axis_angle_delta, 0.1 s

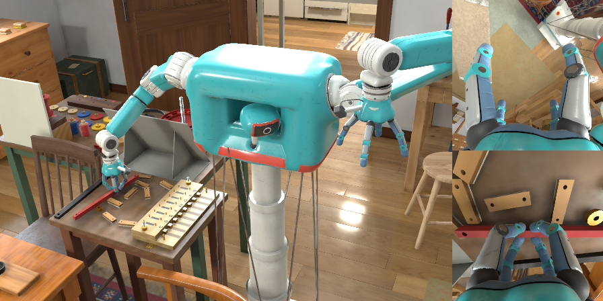R 29 -634 32, 0 0 -100, 57 -82 -1, 17, tips 0 -14 123, 14 0 123, 0 17 123, -17 0 122. L 269 379 559, 0 0 -100, 1 -100 0, 126, tips 0 73 123, 73 0 123, 0 -73 123, -73 0 123. Base. Camera 1318 573 1162, -76 -41 -50, -45 89 -6

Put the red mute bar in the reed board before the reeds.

right position: 0.1 0.3 4.0; gripper: 0.2; thumb: 0.0 1.5 -0.8; index: -1.9 0.0 -1.2; middle: 0.0 -2.3 -1.3; ring: 2.0 0.0 -1.1
left position: 0.0 0.0 0.0
base: 0.0 0.0 0.0
